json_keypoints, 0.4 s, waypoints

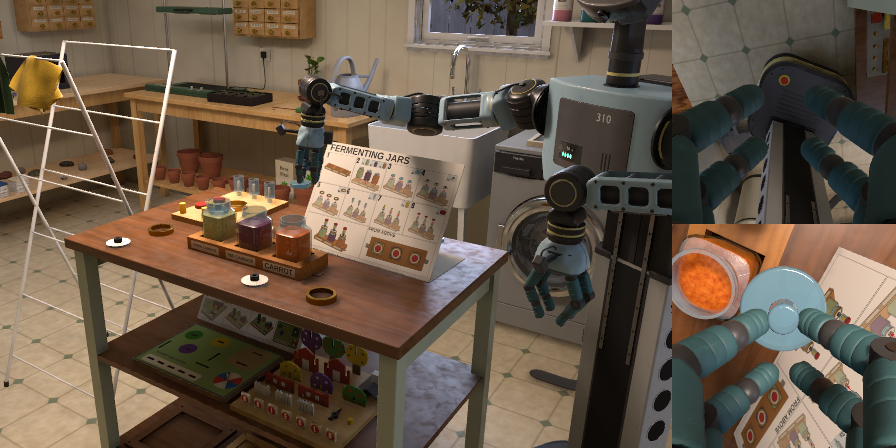R 516 -525 219, 7 -5 -100, -57 -82 0, 14, tips 19 -15 131, 19 15 131, -19 11 130, -19 -11 130. L 366 208 151, 0 0 -100, 34 -94 0, 22, tips 18 19 131, 19 -19 131, -19 -18 131, -19 19 131. Base. Camera 1150 976 678, -40 -85 -34, -90 43 1
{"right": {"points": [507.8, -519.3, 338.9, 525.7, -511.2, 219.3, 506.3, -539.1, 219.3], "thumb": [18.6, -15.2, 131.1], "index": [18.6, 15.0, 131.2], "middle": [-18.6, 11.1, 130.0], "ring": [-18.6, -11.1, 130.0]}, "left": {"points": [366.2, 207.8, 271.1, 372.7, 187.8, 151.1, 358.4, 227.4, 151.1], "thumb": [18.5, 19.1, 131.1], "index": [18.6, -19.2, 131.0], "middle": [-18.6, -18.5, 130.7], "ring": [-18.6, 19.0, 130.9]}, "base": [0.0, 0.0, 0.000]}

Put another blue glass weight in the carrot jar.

{"right": {"points": [508.6, -518.4, 324.8, 523.6, -516.7, 205.4, 512.2, -533.1, 205.4], "thumb": [18.6, -13.9, 131.2], "index": [18.6, 12.9, 130.2], "middle": [-18.6, 12.7, 130.6], "ring": [-18.6, -12.7, 130.6]}, "left": {"points": [365.7, 207.9, 271.2, 372.3, 187.7, 151.2, 357.9, 227.5, 151.2], "thumb": [18.5, 19.0, 131.1], "index": [18.6, -19.8, 130.7], "middle": [-18.6, -18.6, 130.7], "ring": [-18.6, 19.1, 130.8]}, "base": [0.0, -0.1, 0.000]}
